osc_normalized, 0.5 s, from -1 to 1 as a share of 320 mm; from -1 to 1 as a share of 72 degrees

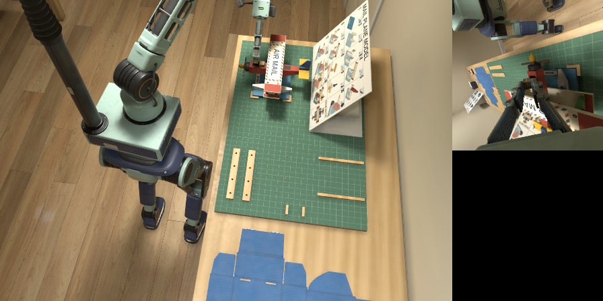R 370 -312 1014, -67 -9 -73, 72 10 -68, 18. Base. Camera -706 -512 2176, 48 14 -87, 27 -96 -1

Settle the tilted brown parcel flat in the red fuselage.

[-0.022, 0.002, 0.019, 0.031, -0.208, 0.002, 0.82, 0.000, 0.000, 0.000]
